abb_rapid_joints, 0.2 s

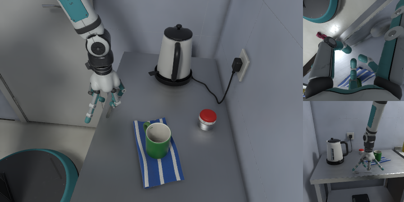R joints 32 55 104 0 21 18, 483 -261 48, 0 0 -100, 65 -76 0, 26, tips 0 -21 133, 113 -37 129, 12 17 133, -12 17 133, -111 -36 131. Torso joints 826. Camera 243 -781 608, 47 53 -70, 77 -64 3
MoveAbsJ [31.6,55.2,103.6,-0.4,21.0,18.3], vmax, fine, tool0;
g_MoveTo 25.7;
Set_thumb [0.0,-21.1,132.8];
Set_index [113.1,-36.9,128.9];
Set_middle [12.3,16.8,132.6];
Set_ring [-12.1,16.8,132.8];
Set_little [-111.1,-36.2,130.9];
Set_torso [825.7];

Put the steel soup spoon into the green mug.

MoveAbsJ [31.5,58.3,101.9,-0.4,19.5,18.4], vmax, fine, tool0;
g_MoveTo 25.9;
Set_index [113.3,-36.7,128.6];
Set_middle [12.4,16.1,132.6];
Set_ring [-12.3,16.8,133.1];
Set_little [-113.1,-36.9,128.7];
